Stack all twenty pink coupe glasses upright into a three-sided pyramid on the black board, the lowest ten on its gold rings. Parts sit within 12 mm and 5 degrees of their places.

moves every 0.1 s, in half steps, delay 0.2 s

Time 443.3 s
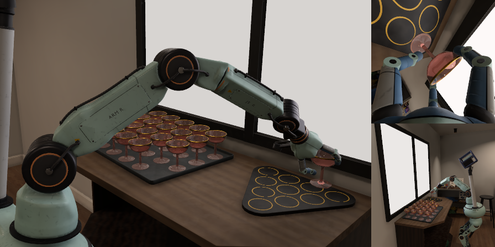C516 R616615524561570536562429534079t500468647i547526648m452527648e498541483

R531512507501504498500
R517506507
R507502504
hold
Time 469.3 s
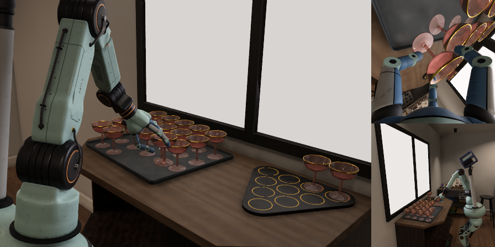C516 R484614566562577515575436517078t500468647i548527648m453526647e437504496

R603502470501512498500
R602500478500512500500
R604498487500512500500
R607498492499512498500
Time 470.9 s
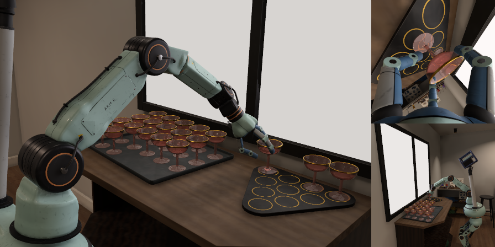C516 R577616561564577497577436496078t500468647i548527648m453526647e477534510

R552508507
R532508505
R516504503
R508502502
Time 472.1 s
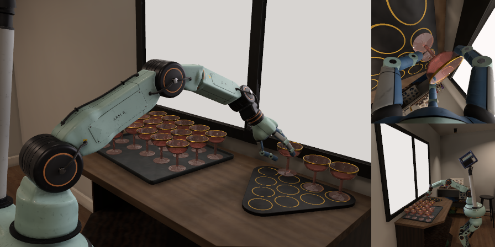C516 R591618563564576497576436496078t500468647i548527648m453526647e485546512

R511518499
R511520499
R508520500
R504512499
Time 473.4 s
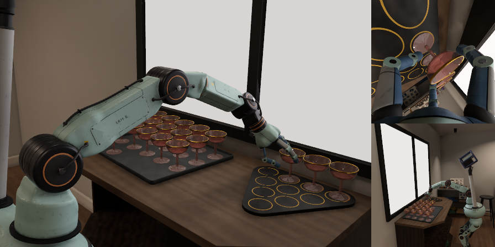C516 R594624563565576497576435496086t500468647i554531648m448529647e488551513

Rm496503500
Rm497503500
hold
hold
R487494500
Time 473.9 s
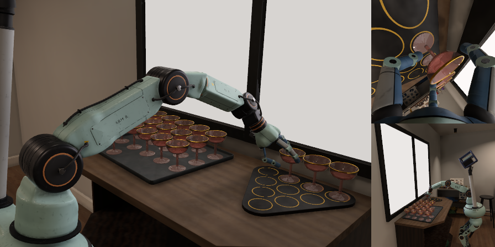C516 R594624563565576497576435496095t500468647i558533647m443533647e488551513

R470486502
R455462503
R444442504
R428442510500502500500
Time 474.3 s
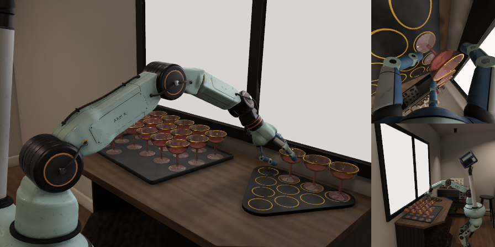C516 R588620563565576498576435496095t500468647i558533647m442533647e484544512

R416454517500504500500
R408466523499504502500
R403476526499504504500
R401482525499504504500
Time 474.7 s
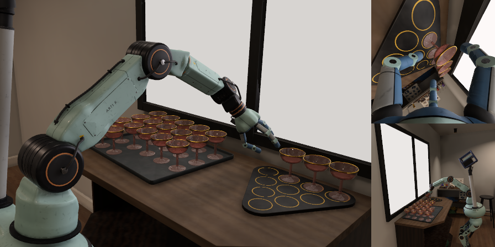C516 R570610566565576497576435494095t500468647i558534647m442533647e473530511

R400484527499504504500
R400482529499504504500
R400482527501504504500
R400484527501504504500
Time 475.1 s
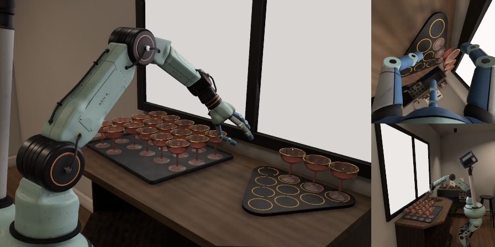C516 R546605573563577495577437492095t500468647i558534647m442533647e462522511

R400486527499504502500
R400486527499506502500
R400488527
R400490529499504502500
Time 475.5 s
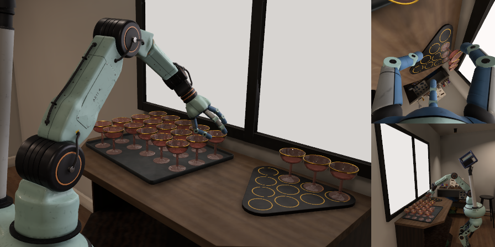C516 R526602578562578494577438490095t500468647i558534647m442533647e452517511

R400492527499504502500
R400494527499504502500
R400496529499504502500
R400502529499504504500
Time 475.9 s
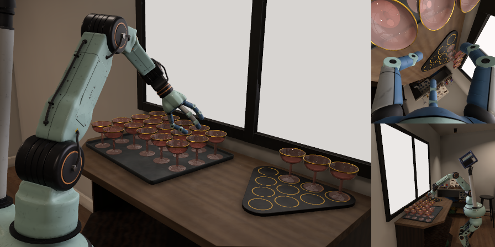C516 R501600585561579492578438488095t500468647i558534647m442533647e444515513

R405512526501504504500
R418528524500504506500
R436542521500504506500
R464542515500502506500
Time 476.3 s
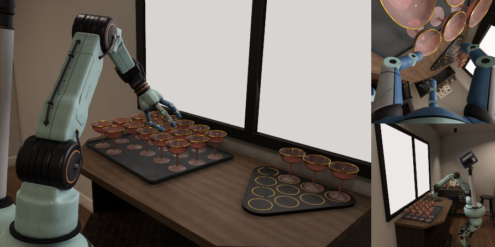C516 R483603589559580490579440486095t500468647i558534647m442533647e437517517

R492536506
R504520501501500502500
R502510499
R501502498
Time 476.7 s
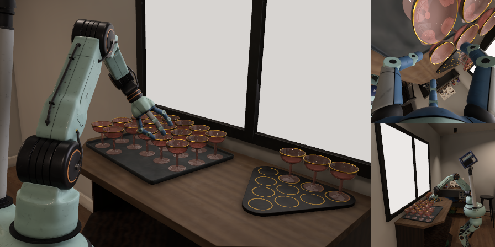C516 R479611591556582490580443485095t500468647i558534647m442533647e436520521

hold
hold
hold
R506510500
R511522497
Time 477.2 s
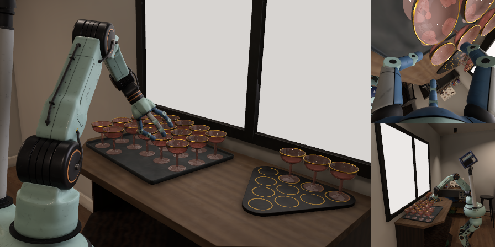C516 R479611591556582490581443484095t500468647i558534647m442533647e436520520

R520536497
R528544496
R533548495
R531542494
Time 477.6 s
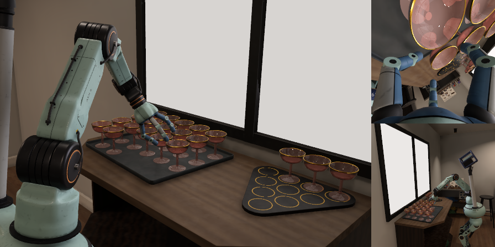C516 R484620590556582490581443484095t500468647i558534647m442533647e439522523

R527532493
R520520495
R513510498
R506504500
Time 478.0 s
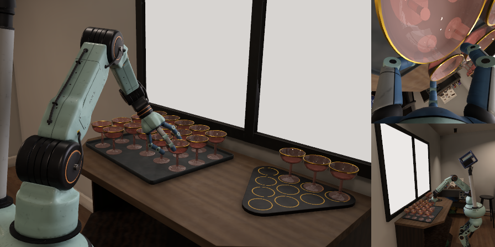C516 R490626589556582490581443484095t500468647i558534647m442533647e442525525

hold
R500500500
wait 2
Ri494497501m506496501
hold
Ri494496501m506496501
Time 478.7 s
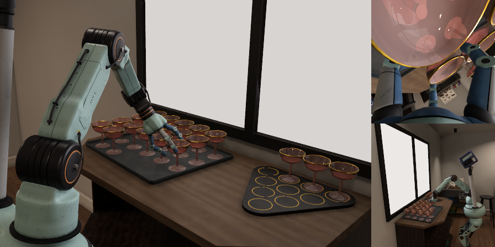C516 R490626589556582490581443484094t500468647i558533647m443533647e442526525

Ri494496501m506497501
Ri495497500m505497500
Ri496498500
Ri497499500m503499500
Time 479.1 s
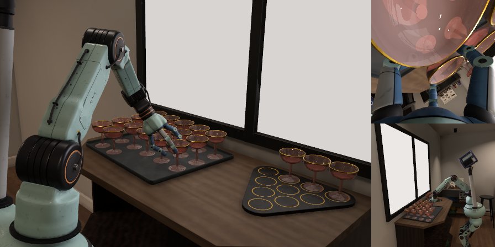C516 R490626589556582490581443484082t500468647i550529648m450529648e442526525

Ri497498500m503499500
Ri496498500m504498500
Ri495498500
Ri494498500m504498500
Rm505499500
Ri493499500m506499500
R500494500
R500484500
R501470498
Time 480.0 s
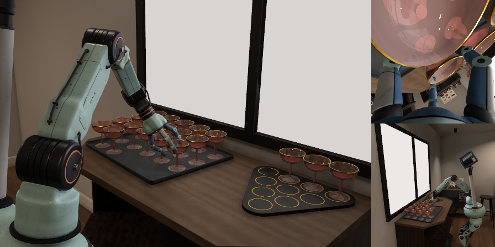C516 R490626589556582490581443484079t500468647i548527648m452527648e442525525

R503458497
R517452492
R536454485
R559466478500498500500
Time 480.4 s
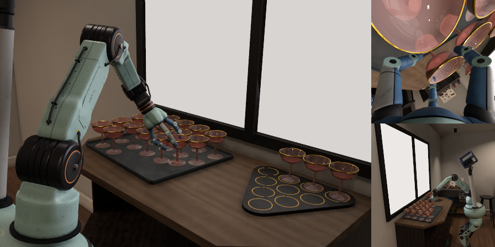C516 R493616588556582490581443484079t500468647i548527648m452527648e442522521

R579478473
R595492476500496500500
R604500481
R608504486499496498500
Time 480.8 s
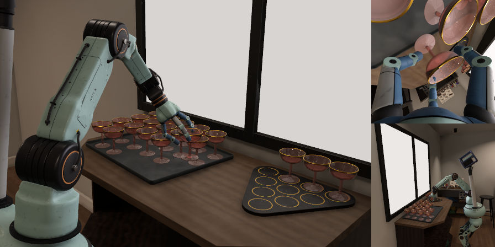C516 R508612583556582491581443486079t500468647i548527648m452527648e448520516

R609504492499494498500
R609502499501494498500
R608502501
R608504501501494498500
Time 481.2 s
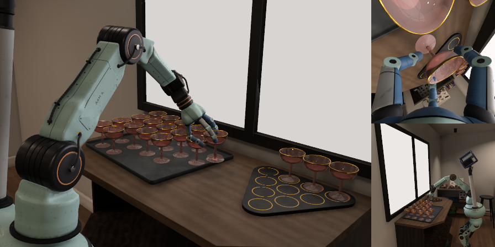C516 R532613582557582493581443489079t500468647i548527648m452527648e458525517

R608506501501492498500
R607508498501494498500
R603510497501494498500
R590512499501494498500
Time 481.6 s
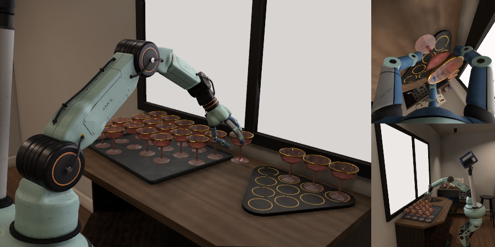C516 R556614581557582495582443492079t500468647i548527648m452527648e470536519

R575512499
R554510499501496498500
R534508499
R517504499
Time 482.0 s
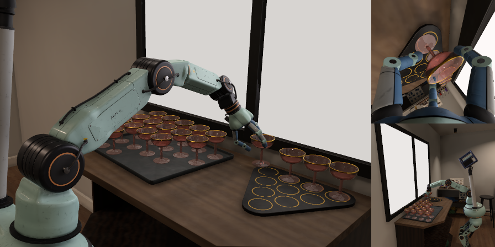C516 R572617581557582497582443495079t500468647i548527648m452527648e479548520

R508502502
hold
R500500500
hold
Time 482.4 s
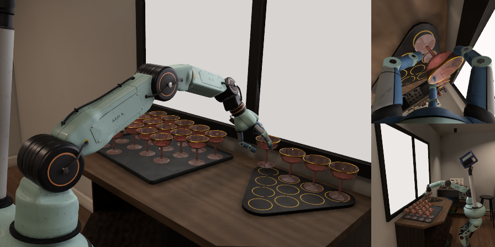C516 R575617581558582497582442495079t500468647i548527648m452527648e480550521

hold
R502502501
R506508500
R509516498
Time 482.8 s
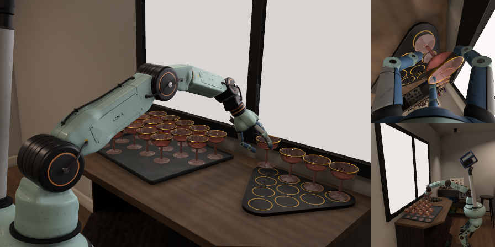C516 R575618581558582497581442495079t500468647i548527648m452527648e480550521

R511522499
R510522501
R508520500
R504512499
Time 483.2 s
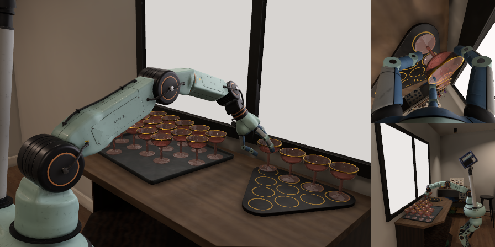C516 R577622581558582497582442495079t500468647i548527648m452527648e482554521

R502506499
hold
hold
Ri506504500m494504500
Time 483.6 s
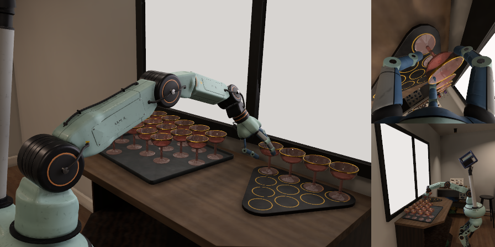C516 R578624581558581497581442495079t500468647i547527648m452527648e482555521

hold
Ri506503499m494503499
Ri506503499m494503499
Ri506503499m495503499
hold
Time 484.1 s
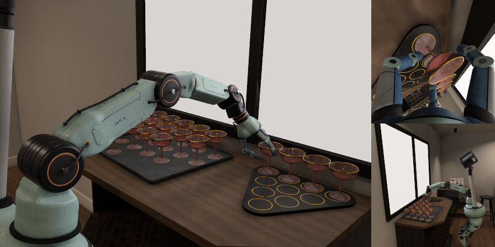C516 R578624581558581497581442495088t500468647i554531647m446530647e482555521

hold
Rm499501500
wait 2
R485494502
R470486502
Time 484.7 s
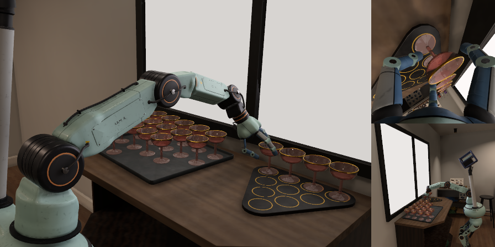C516 R578624581558582497581442495095t500468647i558533647m442533647e482555521

R456460502502498501500
R449440502501496502500
R453440497499486504500
R462452493499474504500
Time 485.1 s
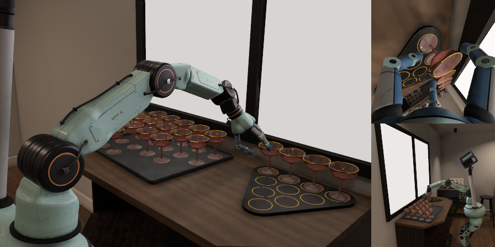C516 R568614581557582500582443498095t500468647i558533647m442533647e477543519

R471464492499466504500
R476474491498464506500
R476478491498464506500
R476478491501466504500
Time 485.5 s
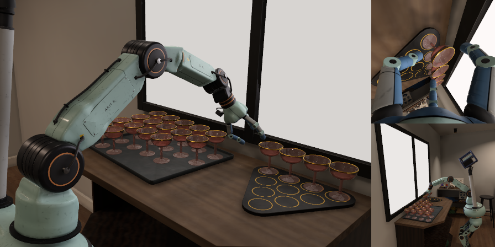C516 R562608580554583511582444516095t500468647i558533647m442533647e472530512

R471478492501466502500
R465480490499464502500
R459480490499464502500
R452478492500464500500
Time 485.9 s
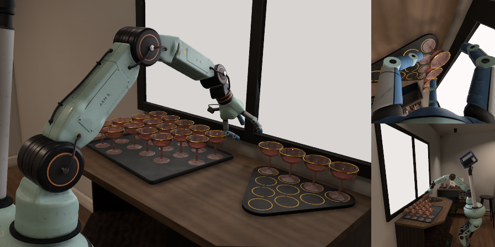C516 R556603578548584525575446538095t500468647i558533647m442533647e467521505

R445480494500464500500
R441484495500464500500
R440488497502464501500
R438492498502464501500
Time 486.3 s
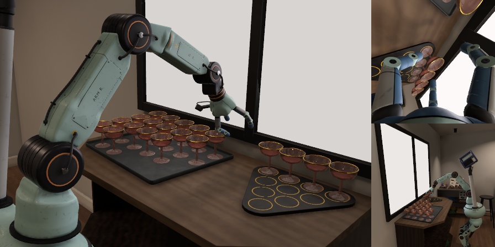C516 R544599577541583537561445556095t500468647i558533647m442533647e461513497

R437498502500462500500
R436504506500462500500
R441510508500464500500
R449514510502464501500
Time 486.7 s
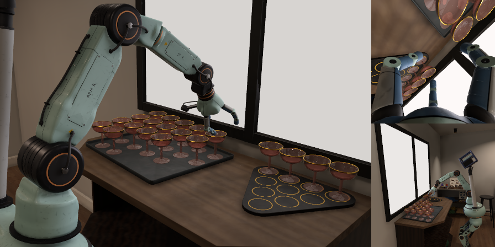C516 R528598578528583548541444572095t500468647i558533647m442533647e456508493

R457520512502464501500
R464526515502464501500
R470532518502464501500
R475536522502468501500
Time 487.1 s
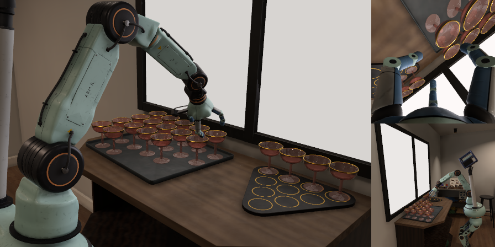C516 R518603581515582555520443580095t500468647i558533647m442533647e456508493

R483536522502476501500
R492528521502486501500
R496516513
R499508504
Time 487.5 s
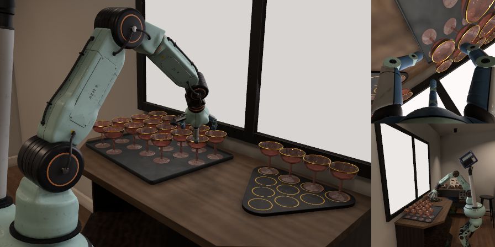C516 R515610585506582557508442581095t500468647i558533647m442533647e460512497

R500502500
hold
hold
R500500508
R500498515
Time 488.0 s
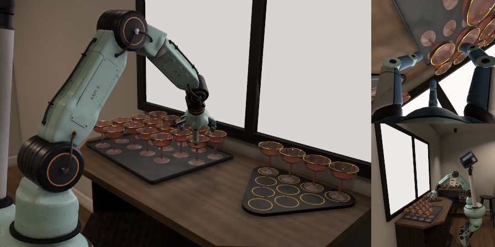C516 R515611586506582558508442581095t500468647i558533647m442533647e460513498

R500500513
hold
hold
R502500501
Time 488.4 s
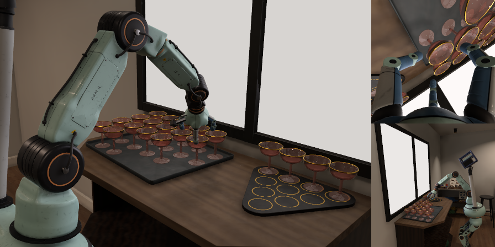C516 R515611588506582558508442581095t500468647i558533647m442533647e460513499

hold
hold
R499510502
R500522506
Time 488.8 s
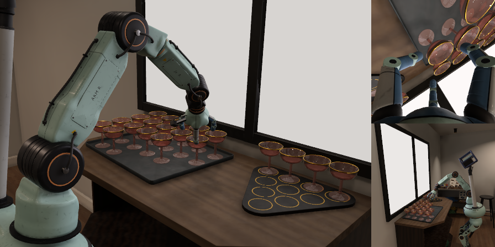C516 R515611588506582558508442581095t500468647i558533647m442533647e461513499

R500538513
R503548518
R501548523
R502540528
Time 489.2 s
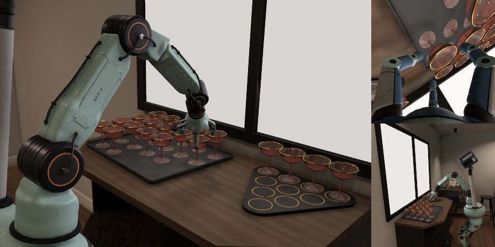C516 R516620591506582557508442581095t500468647i558533647m442533647e463517503

R503528526
R503518520
R500510513
R500504506
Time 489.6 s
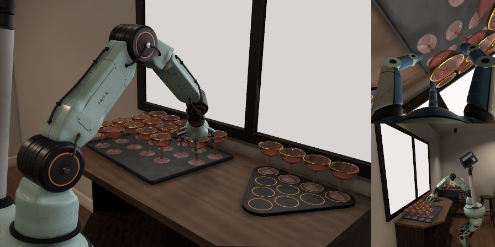C516 R516625597506582557508442581095t500468647i558533647m442533647e466522508

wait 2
R500500500i495497501m505497501
Ri494497501m506497501
Ri494497501m506497501
Ri494497501m506497501
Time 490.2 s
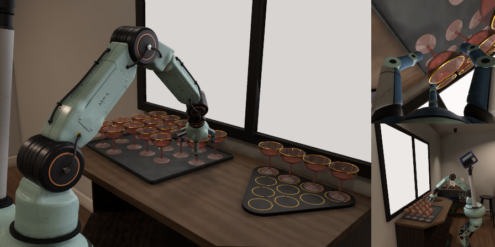C516 R516626597506582558508442581092t500468647i556532647m444532647e466523508

Ri495497500m505497500
hold
Ri497498500m503498500
Ri497498500m503498500
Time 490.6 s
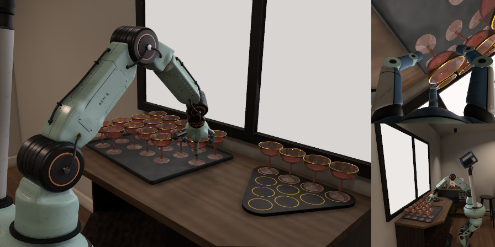C516 R516626597506582558508442581082t500468647i550529648m450529648e466523508

Ri496498500
Ri495498500
Ri495498500m503499500
Ri494498500m504499500
hold
R500494500i494498500m505500500
R500488500
R501474498
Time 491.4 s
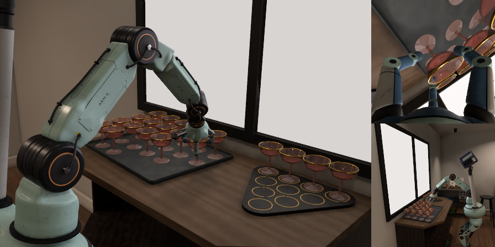C516 R516625597506582558508442581079t500468647i547527648m452527648e466523508

R502460492
R509452482500504500500
R519454470500508500500
R534464454500512500500
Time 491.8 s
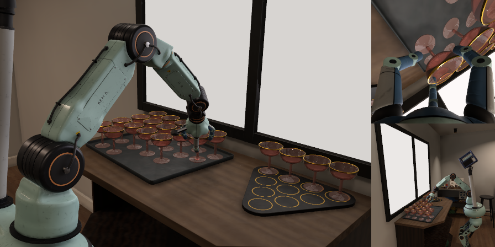C516 R516619596506582558508442581079t500468647i547526648m452527648e464519505

R547472441500516500500
R556482431500518500500
R561492426500518500500
R564498425500518500500
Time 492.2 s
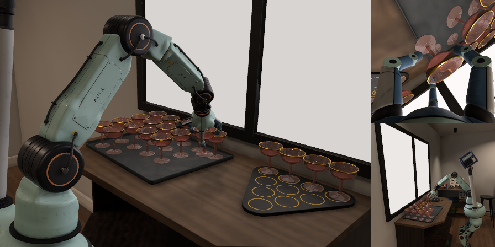C516 R527611583513581557518442579079t500468647i547526648m452527648e464515498

R566500426500518500500
R566504426498518499500
R568506426498518499500
R568506431500518500500
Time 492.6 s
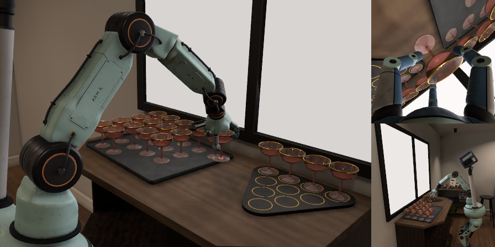C516 R540611568519581555528442576078t500468647i547526648m452527648e467514492

R571508435501518498500
R575512445499518498500
R573514457498516499500
R566516476500514500500
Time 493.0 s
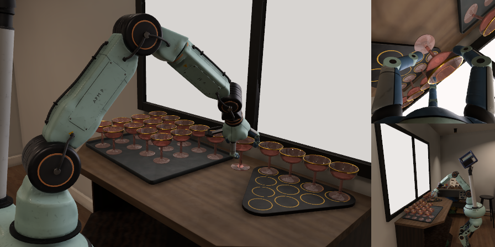C516 R555613553527581552537442572078t500468647i547526648m452527648e473516489

R557516492501510498500
R538512505501506498500
R524508511
R512504510
